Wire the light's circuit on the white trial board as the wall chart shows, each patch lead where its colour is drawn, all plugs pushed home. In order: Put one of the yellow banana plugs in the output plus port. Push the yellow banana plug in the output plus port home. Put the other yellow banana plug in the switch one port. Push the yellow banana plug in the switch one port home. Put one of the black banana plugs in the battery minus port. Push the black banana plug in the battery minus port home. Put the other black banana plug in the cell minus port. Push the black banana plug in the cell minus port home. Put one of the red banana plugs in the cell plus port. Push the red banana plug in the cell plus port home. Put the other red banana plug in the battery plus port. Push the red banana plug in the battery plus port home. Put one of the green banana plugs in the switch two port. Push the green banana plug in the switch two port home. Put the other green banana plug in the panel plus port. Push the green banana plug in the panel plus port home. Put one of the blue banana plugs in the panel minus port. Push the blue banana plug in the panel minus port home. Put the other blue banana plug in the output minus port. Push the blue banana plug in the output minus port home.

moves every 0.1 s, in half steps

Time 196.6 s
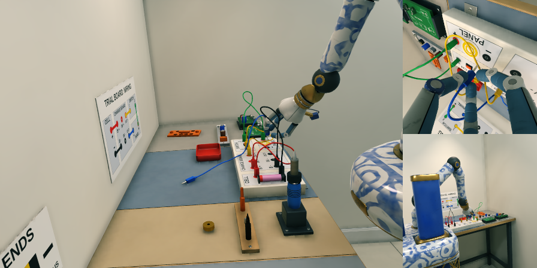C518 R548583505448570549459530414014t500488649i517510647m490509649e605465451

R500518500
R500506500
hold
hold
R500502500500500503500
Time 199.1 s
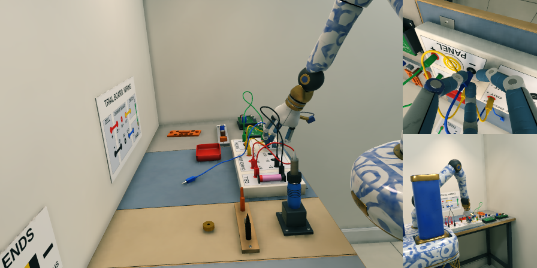C518 R547591504459585533462517409014t500488650i517510647m489508649e603468454

R498496503483500478500t500499500m501500500
R497496505476500471500i501501500m499500500
R494494505473500466500t500498500i502501500m499501500
R491490509471500465500t500498499i503502500m498500499
R489488509471500465500t500497499i503502500m497501499
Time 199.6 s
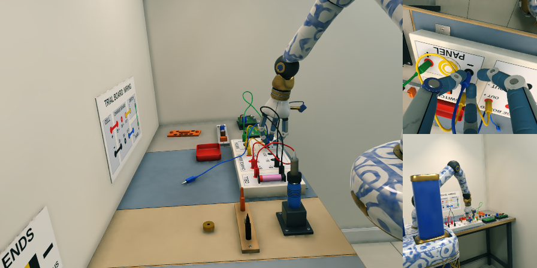C518 R547590505485598512465506407019t500485649i519511647m487510650e595469455

R487484511476500468500t500491498i507504500m491503498
R489484509480500473500i508504500m491503497
R491486506489500485500t500495498i505503500m495502498
R494490505i501501500m499500499
Ri498499500
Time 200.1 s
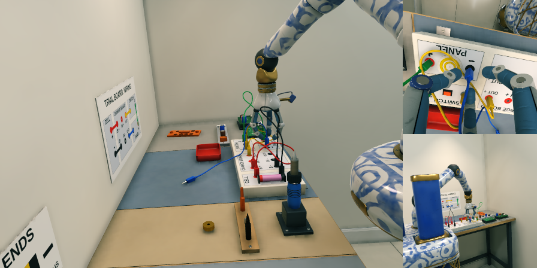C518 R545587507500600500466500406034t500477647i525515647m480512647e587475457

Ri496498500
Rt500501500i496498500
Ri496497500
Rt500503500i498499500m502498500
R498500499t500505500i496497500m504497500
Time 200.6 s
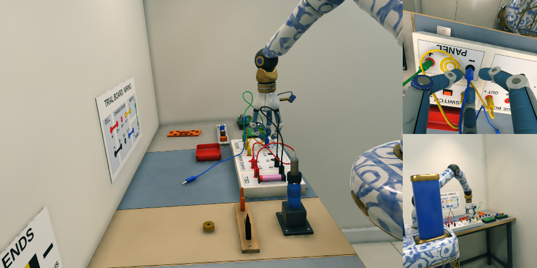C518 R545587507500600500466500406028t500479647i521512647m482511647e587475457

R497500498t500505500i495497500m504497500
Rt500505500m505497500
Rt500505500i495497500m505497500
Rt500505500i495497500m505497500
Rt500505500i495497500m505497500
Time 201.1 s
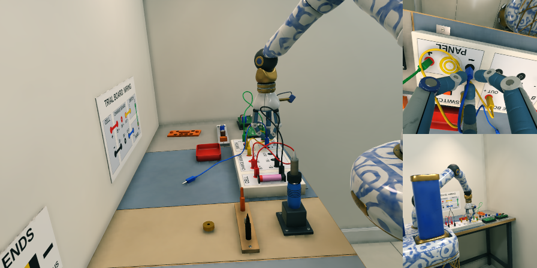C518 R544587507500600500466500406012t500487647i514508647m488506647e587475457

Rt500504500i495497500m504498500
Rt500501500m501500500
R500506500t500507496i491495495m509495495
R500512500t500513493i484491490m516491490
R501516498
